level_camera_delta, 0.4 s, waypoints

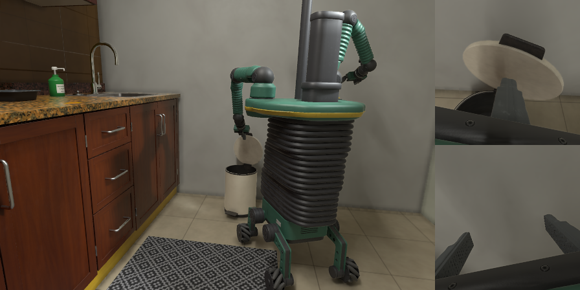R 865 -11 1886, -4 39 92, 99 -10 8, 110. L 211 403 2060, 25 68 69, 94 0 -34, 0. Base. Camera 992, 0 22 98, 100 -1 0

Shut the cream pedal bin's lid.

R498563574486512511500 L505450509501501499500 B500500500
